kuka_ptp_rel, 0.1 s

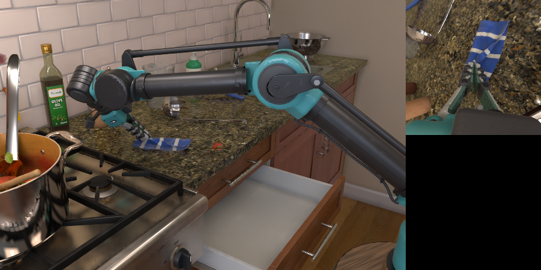R joints -40 55 98 -39 106 158, 912 351 946, 19 -64 -74, -78 37 -51, 2. Camera -126 761 1414, 79 -47 -39, -51 -86 0

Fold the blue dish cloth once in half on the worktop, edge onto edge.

PTP_REL {A1 -0.23, A2 0.37, A3 -0.20, A4 0.05, A5 0.16, A6 0.20}
GRIP(0.2)
